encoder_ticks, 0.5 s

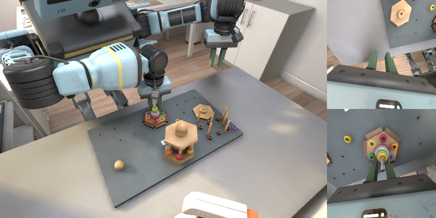R joints 139 2 -97 94 -77 83 -70, 439 73 43, 0 0 -100, -34 -94 0, 21. L joints 143 60 -84 104 104 -109 12, 488 334 166, 1 0 -100, -58 -82 0, 21. Torso joints 270. Base. Camera 850 -210 531, -56 44 -71, 62 79 1
3632,2067,948,3114,1176,2996,1254,21,3680,2730,1097,3231,3237,813,2180,21,270,0,0,2048

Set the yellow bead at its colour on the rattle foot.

3684,2111,984,3138,1228,3035,1240,21,3668,2697,1085,3246,3233,852,2281,21,270,0,0,2048
